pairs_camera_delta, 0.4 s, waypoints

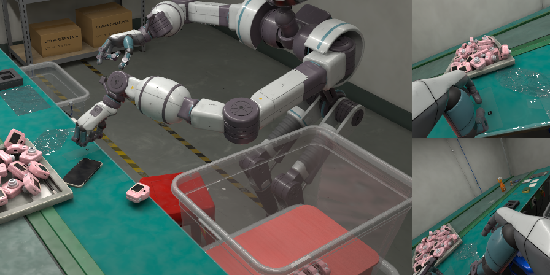R -361 -284 2119, -30 87 -39, -94 -21 25, 46, tips 21 13 154, 22 103 155, 8 54 93. L -418 21 1980, -18 78 60, 66 -36 66, 3, tips 24 -41 133, 27 -75 135, 9 -54 93. Camera 1114, 5 -85 -52

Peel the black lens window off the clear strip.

R: position x=+0 y=+0 z=+0 thumb thumb_x=-1 thumb_y=+0 thumb_z=+0 index index_x=+0 index_y=+0 index_z=+0 middle middle_x=+0 middle_y=-1 middle_z=+0 | L: position x=-11 y=+25 z=+30 rotation rx=+0.4 ry=+0.6 rz=+0.0 grip=-1 thumb thumb_x=+0 thumb_y=+0 thumb_z=+0 index index_x=+0 index_y=+0 index_z=+0 middle middle_x=+0 middle_y=+0 middle_z=+0
